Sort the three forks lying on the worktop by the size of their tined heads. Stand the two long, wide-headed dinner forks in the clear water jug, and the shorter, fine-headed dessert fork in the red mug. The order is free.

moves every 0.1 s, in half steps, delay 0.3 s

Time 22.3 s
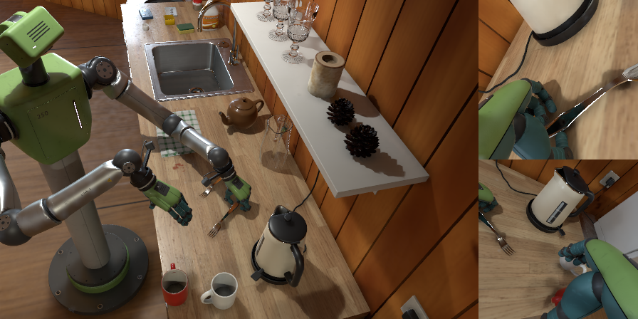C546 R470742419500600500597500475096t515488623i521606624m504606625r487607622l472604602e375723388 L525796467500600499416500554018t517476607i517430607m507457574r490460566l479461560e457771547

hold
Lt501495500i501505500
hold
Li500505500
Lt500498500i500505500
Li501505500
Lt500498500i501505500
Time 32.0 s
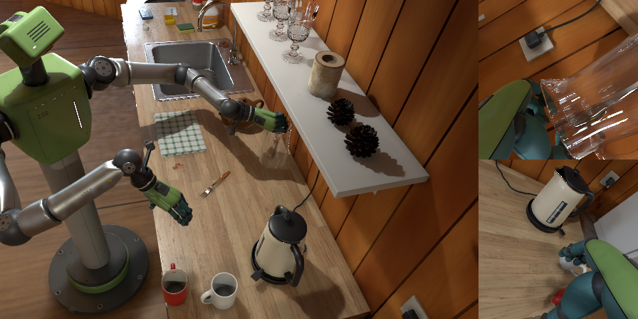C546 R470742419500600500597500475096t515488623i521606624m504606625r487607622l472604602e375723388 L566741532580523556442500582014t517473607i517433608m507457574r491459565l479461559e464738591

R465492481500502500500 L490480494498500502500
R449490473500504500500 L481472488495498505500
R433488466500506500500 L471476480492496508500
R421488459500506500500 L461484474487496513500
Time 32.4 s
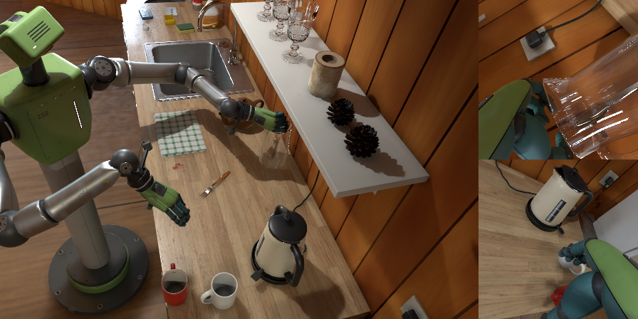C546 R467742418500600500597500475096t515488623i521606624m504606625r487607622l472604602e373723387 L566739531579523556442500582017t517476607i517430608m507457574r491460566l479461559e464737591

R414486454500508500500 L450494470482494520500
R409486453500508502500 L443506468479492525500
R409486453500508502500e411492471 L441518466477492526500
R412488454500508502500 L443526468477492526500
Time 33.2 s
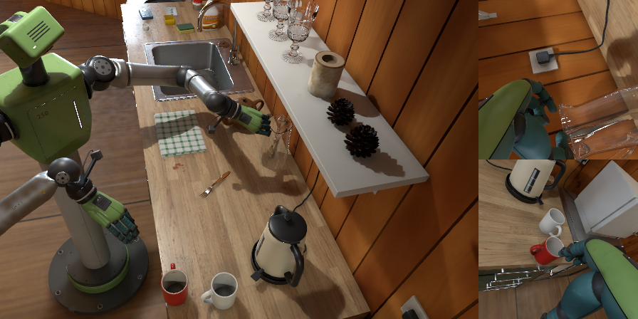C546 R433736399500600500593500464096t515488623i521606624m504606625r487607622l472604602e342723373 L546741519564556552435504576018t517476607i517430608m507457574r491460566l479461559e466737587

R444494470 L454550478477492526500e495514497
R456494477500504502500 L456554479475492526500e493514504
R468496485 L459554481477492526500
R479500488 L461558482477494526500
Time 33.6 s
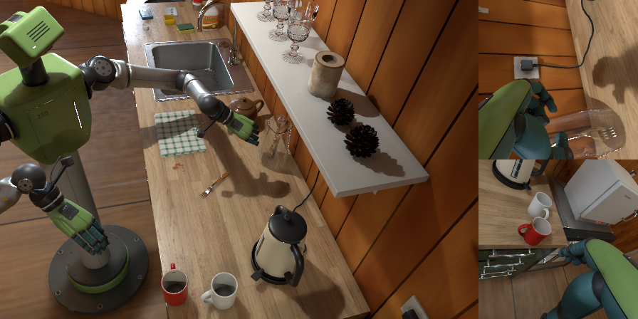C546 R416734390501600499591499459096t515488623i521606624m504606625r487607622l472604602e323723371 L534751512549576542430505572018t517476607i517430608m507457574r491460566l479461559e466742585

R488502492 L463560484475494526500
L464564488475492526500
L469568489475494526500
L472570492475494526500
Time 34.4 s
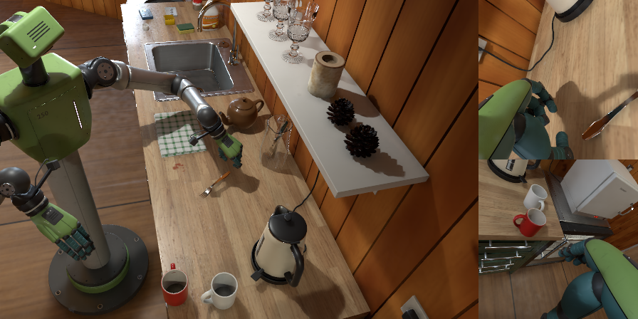C546 R409733386500600500591500458096t515488623i521606624m504606625r487607622l472604602e314722372 L517779505512599512422502563018t517476607i517430608m507457574r491460566l479461559e459751589

L498530500492498508500
L498522500
L500512500498500500500
L500506500
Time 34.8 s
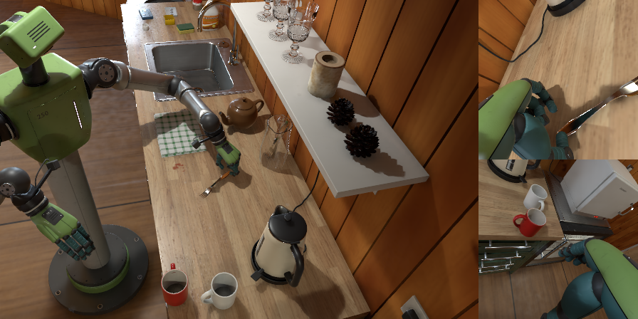C546 R409733386500600500591500458096t515488623i521606624m504606625r487607622l472604602e314722372 L514790504501600502420500560018t517476607i517430608m507457574r491460566l479461559e455754592

hold
hold
hold
L500502498
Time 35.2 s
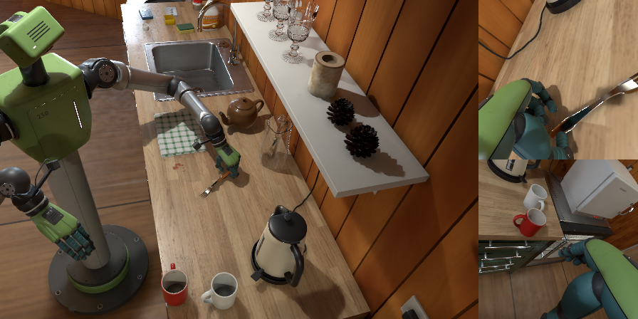C546 R409733386500600500591500458096t515488623i521606624m504606625r487607622l472604602e314722372 L514792504500600500420500560018t517476607i517430608m507457574r491460566l479461559e454755593

L497504497
L497504497
L498504498
L500506498
L500510498
L500512500
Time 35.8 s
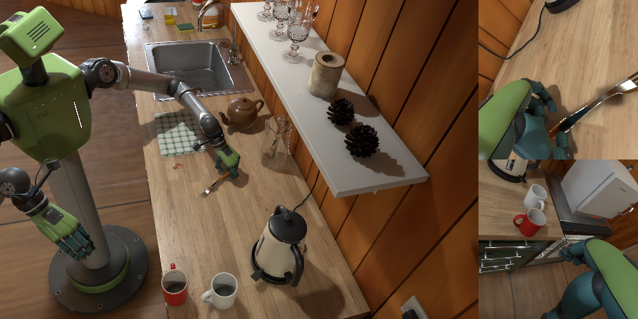C546 R409733386500600500591500458096t515488623i521606624m504606625r487607622l472604602e314722372 L514793503500600500420500560018t517476607i517430608m507457574r491460566l479461559e454755592

L500510500
L500510500
L500510500
L500510500
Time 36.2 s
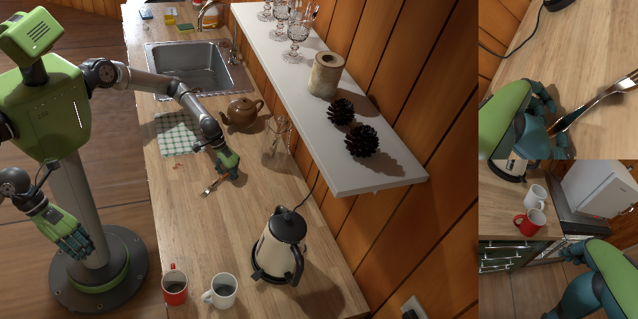C546 R409733386500600500591500458096t515488623i521606624m504606625r487607622l472604602e314722372 L514795503500600500420500560018t517476607i517430608m507457574r491460566l479461559e454756592

L500510500
L500500500
Li499499501
hold
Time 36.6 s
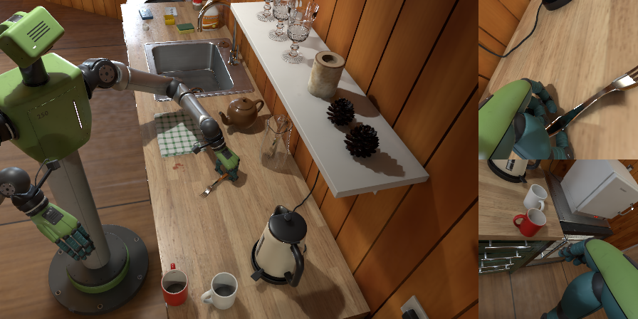C546 R409733386500600500591500458096t515488623i521606624m504606625r487607622l472604602e314722372 L514796503500600500420501560018t517476606i517430607m507457574r491460566l479461559e453757592

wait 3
Lt500498500i500502500
Lt500495500i500505500
hold
Li500505500
Lt500498500i500505501
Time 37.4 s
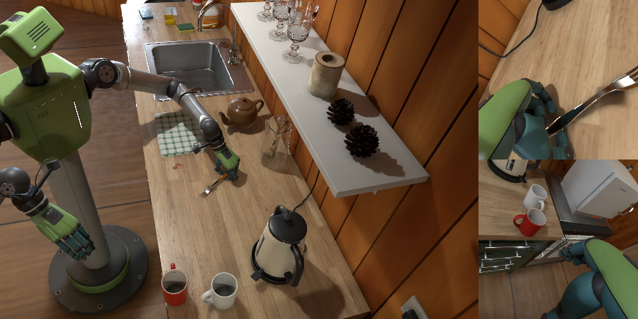C546 R409733386500600500591500458096t515488623i521606624m504606625r487607622l472604602e314722372 L514796503500600500420500560017t517475607i517431607m507457574r491460566l479461559e453757592

hold
Lt500498500i500505500
Lt500497500i500505500
Li501505500
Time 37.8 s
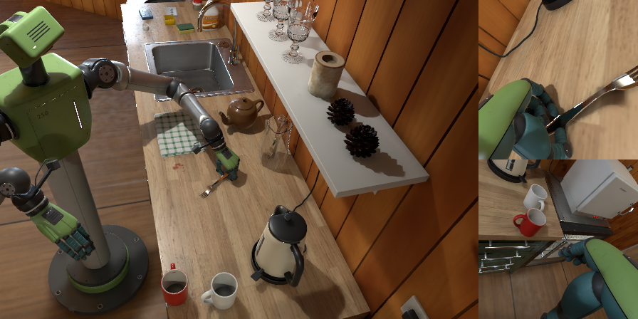C546 R409733386500600500591500458096t515488623i521606624m504606625r487607622l472604602e314722372 L514796503500600500420500560009t517471607i518437608m507457574r491460566l479461559e453757592

Lt500499499i500502499
Lt501497498i501503498m500500498r499499498l500499498
Lm500500497r500500497l500500498
Lt501496498i501505498m500500497r500500497l500500497
Lt500497499m500500497r500500497l500500498
hold
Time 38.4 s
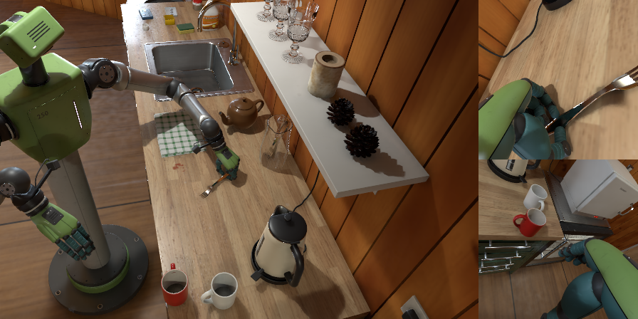C546 R409733386500600500591500458096t515488623i521606624m504606625r487607622l472604602e314722372 L514796503500600500420500560005t517469606i518440608m507456573r490460565l479461558e453757592

hold
L498498500i501505498m500500498r500499499l500499499
L498492498
L500484498
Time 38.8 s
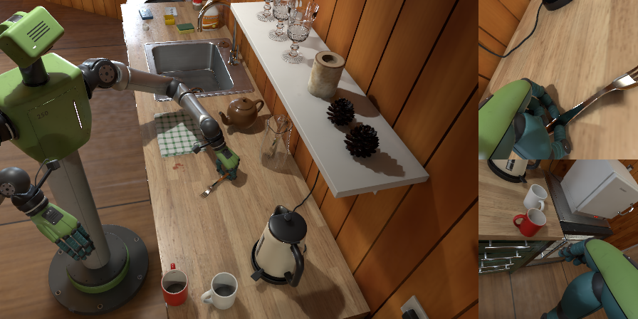C546 R409733386500600500591500458096t515488623i521606624m504606625r487607622l472604602e314722372 L514796503500600500420500560004t518467606i518441608m507456569r490460561l479461556e453757592

L501478496
L500470492502502498500
L498464484501506496500
L494456475502508491500
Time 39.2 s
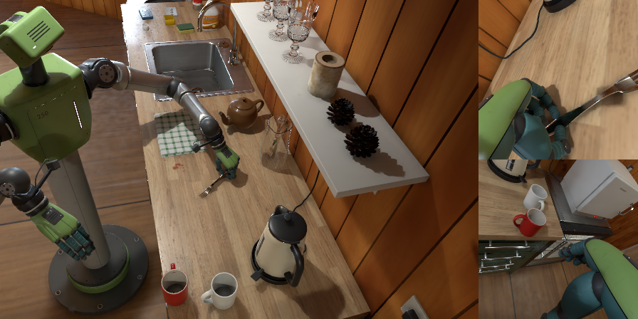C546 R409733386500600500591500458096t515488623i521606624m504606625r487607622l472604602e314722372 L514794503500600500420500560004t518468607i519442608m507456568r490459561l478460555e454756592

L492450465505510487500
L489442453506512482500
L487438443506512480500
L485438434505514478500
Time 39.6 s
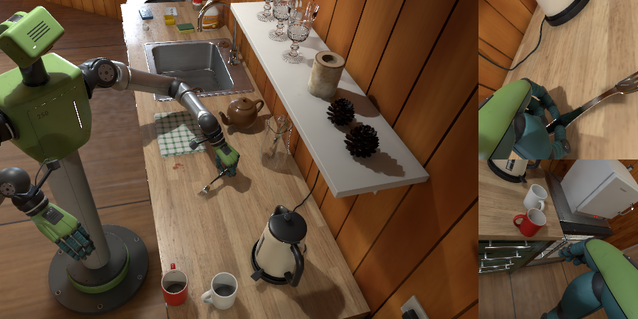C546 R409733386500600500591500458096t515488623i521606624m504606625r487607622l472604602e314722372 L513786499505600502423503564004t518468607i519442608m507456568r490459561l478460555e456755590

L483436424505516478500
L480438420507516478500
L477442419507516476500
L477448419507516476500
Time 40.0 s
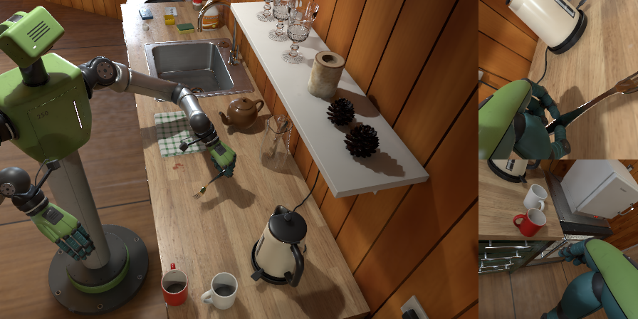C546 R409733386499600500591500458096t515488623i521606624m504606625r487607622l472604602e314722372 L511772486521598505431511571004t518468607i519442608m507456568r490459561l478460555e461756580

L479448415507516476500
L477450415507516476500
L474452414507516476500
L474454414507516476500
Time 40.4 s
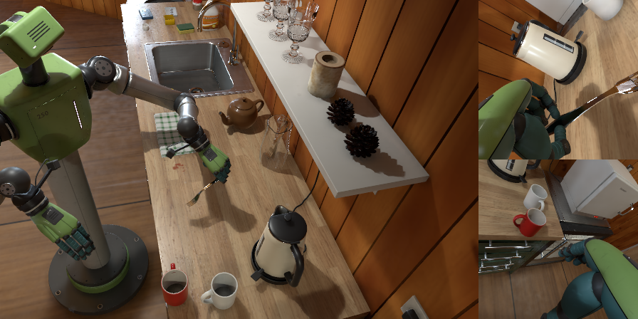C546 R409733386499600500591500458096t515488623i521606624m504606625r487607622l472604602e314722372 L508760468538592507442518580004t518468607i519442608m507456568r490459561l478460555e467755563

L474456412507516476500
L474458412507516476500
L474460412506516474500
L474462414506516474500e497470431
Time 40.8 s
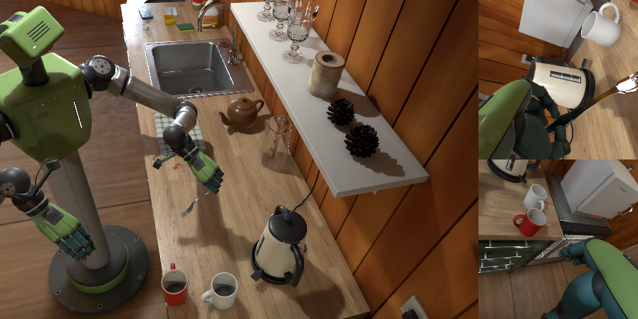C546 R409733386499600500591500458096t515488623i521606624m504606625r487607622l472604602e314722372 L503749449555583507456522587004t518468607i519442608m507456568r490459561l478460555e470752545

L472464412507516476500e495466431
L471466410505516476500
L471468410505516476500
L472470412507516476500
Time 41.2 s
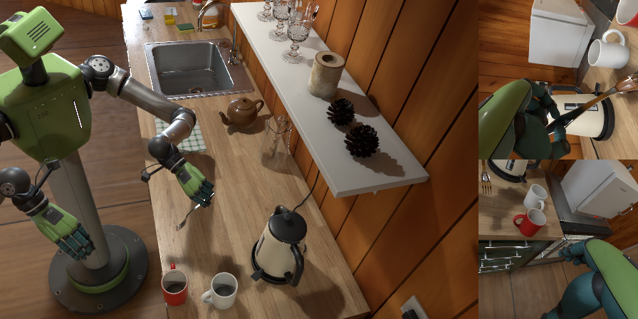C546 R409733386499600500591500458096t515488623i521606624m504606625r487607622l472604602e314722372 L499740429570571504471523593004t518468607i519442608m507456568r490459561l478460555e470746528

L471472410506518474500
L471476408506518474500
L473480410507516476500
L479486417505514478500
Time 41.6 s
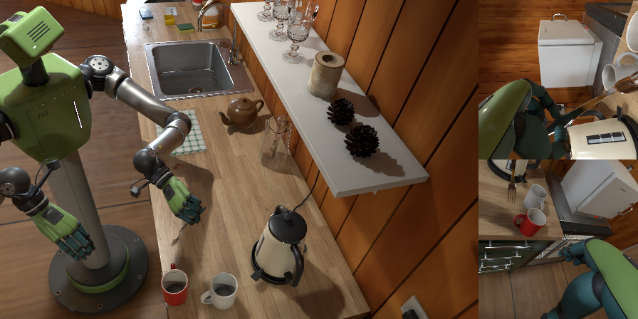C546 R409733386499600500591500458096t515488623i521606624m504606625r487607622l472604602e314722372 L493733409582557499486521597004t518468607i519442608m507456568r490459561l478460555e467739513

L486494429504512481500e474476457
L493504444503510485500
L501512461502508489500
L507514476501506494500
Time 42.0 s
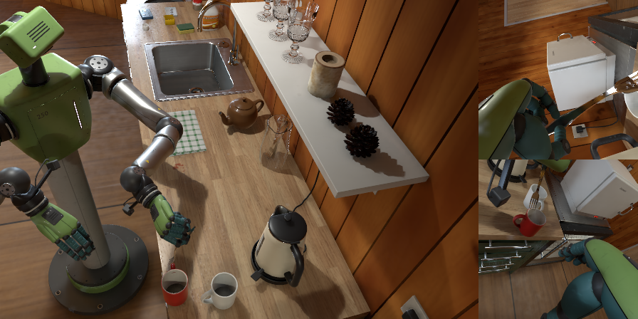C546 R409733386499600500591500458096t515488623i521606624m504606625r487607622l472604602e314722372 L489728390590542492500517599004t518468607i519442608m507456568r490459561l478460555e460733499

L510514490
L505508497
hold
hold
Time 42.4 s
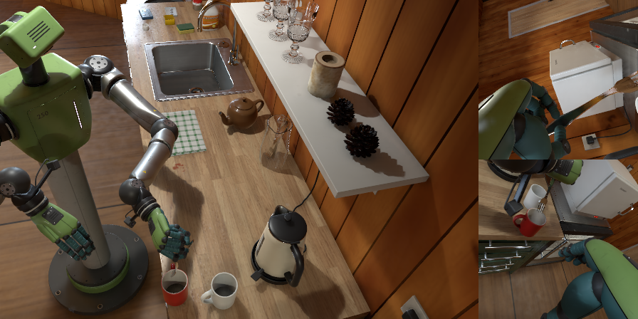C546 R409733386500600500591500458096t515488623i521606624m504606625r487607622l472604602e314722372 L490730382593535489506515599004t518468607i519442608m507456568r490459561l478460555e457731494

L503506497502500498500
L505514493503500497500
L504520489505500497500
L504526489506500499500
L506536488508500500500e494494491
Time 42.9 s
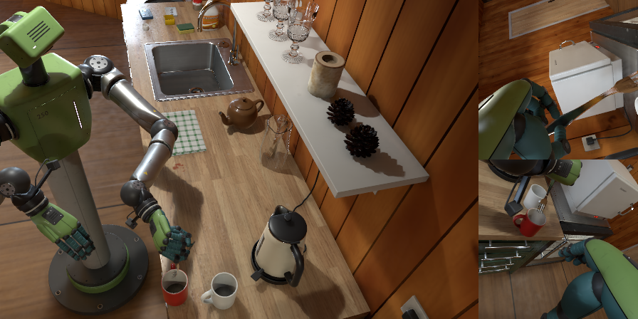C546 R409733386500600500591500458096t515488623i521606624m504606625r487607622l472604602e314722372 L490731382593535489506515599004t518468607i519442608m507456568r490459561l478460555e456732493

L505548485509502504500e493484489
L502558483512502508500e493480485
L501568485512500509500e488480484
L500564490510500510500e488486484
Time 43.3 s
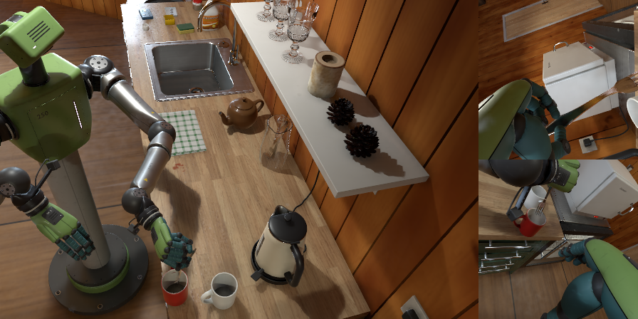C546 R409733386500600500591500458096t515488623i521606624m504606625r487607622l472604602e314722372 L492737379593534491506510599004t518468607i519442608m507456568r490459561l478460555e455732491

L498552492508500508500e489500488
L497540497e490508492
L495530497503500503500
L496522499
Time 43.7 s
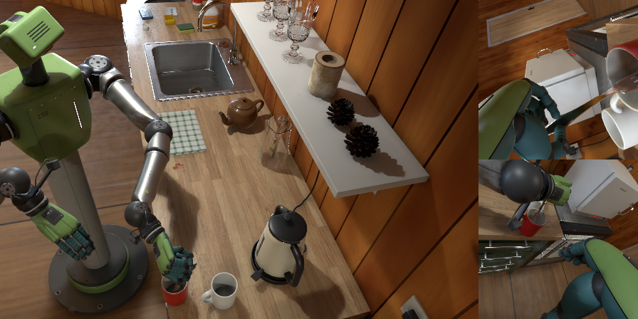C546 R409733386500600500591500458096t515488623i521606624m504606625r487607622l472604602e314722372 L492751376591541493506502600004t518468607i519442608m507456568r490459561l478460555e452728488

L498516498
hold
hold
hold
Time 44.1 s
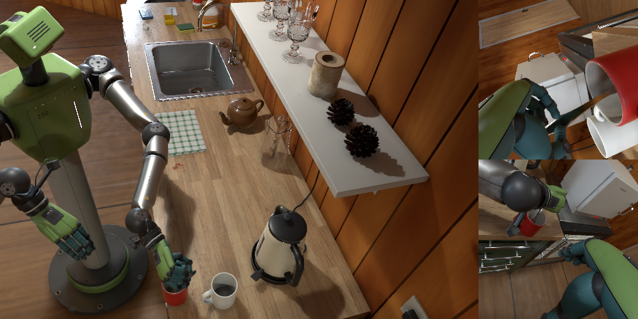C546 R409733386500600500591500458096t515488623i521606624m504606625r487607622l472604602e314722372 L491758376590543494506500600004t518468607i519442608m507456568r490459561l478460555e450730487

L500500500t500498499i500502499
Lt501500500i500501500
Lt500501500i500499500
Lt500502500i500498500
Lt500503501i500497500
